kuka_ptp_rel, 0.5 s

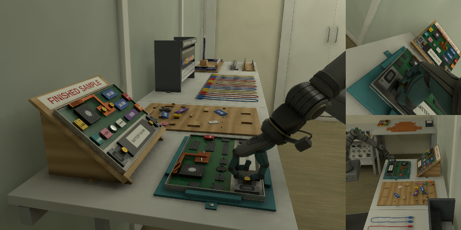R joints -75 66 -44 89 17 17 54, 494 293 785, 0 0 -100, 98 -17 0, 5, tips 14 26 91, 16 49 92, 6 38 59. Torso joints 557. Base. Camera 622 885 1124, 6 -95 -30, -100 -6 -1

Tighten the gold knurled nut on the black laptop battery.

PTP_REL {A1 -0.03, A2 -0.03, A3 0.01, A4 0.11, A5 0.01, A6 -0.09, A7 0.00}
GRIP(9.3)
SET_thumb({thumb_x -6.5, thumb_y -10.9, thumb_z 3.0})
SET_index({index_x 3.2, index_y 12.1, index_z 3.3})
